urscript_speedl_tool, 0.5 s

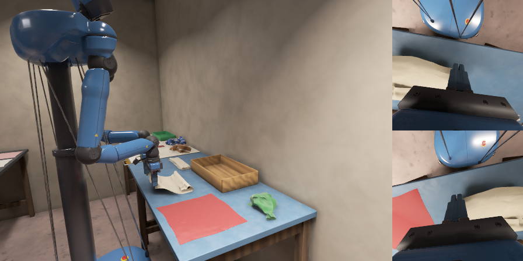R -239 469 1103, 0 100 0, -41 0 91, 2. L -324 467 1289, 0 100 0, -41 0 91, 2. Base. Camera 541, -1 17 99, 100 4 0

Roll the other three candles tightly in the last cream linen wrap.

speedl(in_tool([-0.061, 0.000, -0.076, 0.01, -0.06, 0.00]), a=5) # right
rq_move(247) # right
speedl(in_tool([-0.061, 0.000, -0.078, 0.01, -0.06, 0.00]), a=5) # left
rq_move(247) # left
set_base([0.000, 0.000, 0.000])
